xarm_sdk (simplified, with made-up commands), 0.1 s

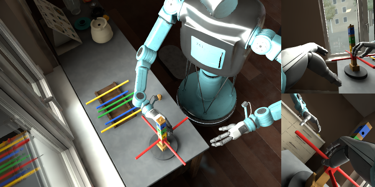R 623 55 846, 22 67 -71, 18 68 71, 18, tips 15 30 125, 24 63 125, 6 63 126. L 527 268 895, 40 -64 -65, -87 -4 -49, 96, tips 15 12 123, 21 -106 124, 4 -106 125. Base. Camera 1021 340 2094, -35 -37 -86, -58 80 -11
right.set_servo_cartesian([623.3, 55.1, 846.3, 135.1, 1.7, 163.6])
right.set_gripper_position(157)
right.move_thumb(14.8, 30.2, 124.6)
right.move_index(23.6, 62.7, 125.4)
right.move_middle(6.0, 63.2, 125.7)
left.set_servo_cartesian([527.0, 268.4, 894.5, -142.8, -35.1, -111.0])
left.set_gripper_position(850)
left.move_thumb(15.2, 12.0, 123.1)
left.move_index(21.2, -105.7, 124.2)
left.move_middle(4.1, -106.2, 125.3)
base.move(0.0, 0.0, 0.0)

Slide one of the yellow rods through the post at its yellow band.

right.set_servo_cartesian([617.1, 27.4, 866.1, 136.0, 1.8, 163.3])
right.set_gripper_position(129)
right.move_thumb(14.8, 32.1, 124.6)
right.move_index(23.6, 62.0, 125.4)
right.move_middle(6.0, 61.3, 125.7)
left.set_servo_cartesian([526.9, 268.3, 894.6, -142.8, -35.1, -111.0])
left.move_thumb(15.1, 11.9, 123.1)
left.move_index(21.2, -105.6, 124.3)
left.move_middle(4.1, -106.1, 125.3)
